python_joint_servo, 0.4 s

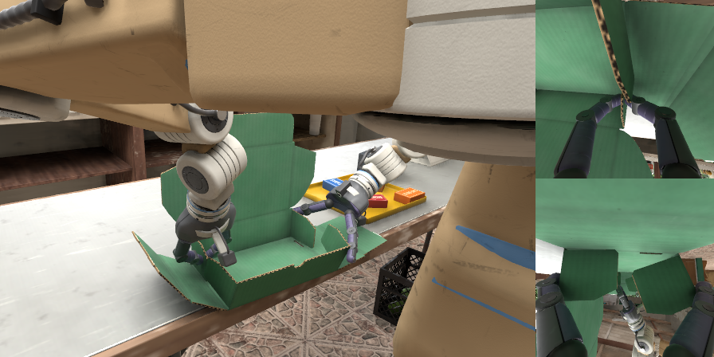R joints 72 38 -106 83 -15 25 -35, 435 -83 839, 8 84 -54, -100 10 0, 126, tips 0 -92 135, 0 103 128. L joints 87 24 -108 100 -50 -31 62, 483 124 845, 48 -20 -86, 13 98 -15, 0, tips 0 6 145, 0 -8 146. Torso joints 496. Base. Camera -18 402 1183, 73 -60 -32, -63 -78 4
right.servo_j([1.252, 0.656, -1.850, 1.447, -0.266, 0.429, -0.608])
right.gripper.move(0.126)
right.move_thumb(0.000, -0.092, 0.135)
right.move_index(0.000, 0.103, 0.128)
left.servo_j([1.516, 0.419, -1.880, 1.740, -0.872, -0.545, 1.088])
left.gripper.move(0.000)
left.move_thumb(0.000, 0.006, 0.145)
left.move_index(0.000, -0.008, 0.146)
torso.move(0.496)
base.move(0.000, 0.000, 0.000)

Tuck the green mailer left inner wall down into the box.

right.servo_j([1.255, 0.640, -1.847, 1.415, -0.271, 0.447, -0.606])
right.move_thumb(0.000, -0.089, 0.136)
right.move_index(0.000, 0.093, 0.136)
left.servo_j([1.513, 0.417, -1.882, 1.732, -0.870, -0.540, 1.084])
left.gripper.move(0.001)
left.move_thumb(0.000, -0.007, 0.139)
left.move_index(0.000, 0.013, 0.136)
